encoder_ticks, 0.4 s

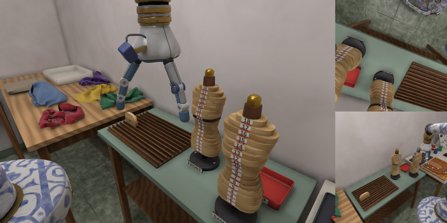R joints 5 7 -13 102 2 72 -109, 435 -116 1113, 0 0 -100, 0 100 0, 142, tips 0 -82 147, 71 41 147, -71 41 147. Torso joints 541. Base. Camera 238 -439 1275, 50 75 -44, 82 -57 -4
2105,2123,1898,3206,2066,2864,811,142,0,-82,147,71,41,147,-71,41,147,541,0,0,2048

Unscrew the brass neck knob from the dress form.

2109,2125,1902,3211,2066,2857,812,142,0,-82,147,71,41,147,-71,41,147,570,0,0,2048
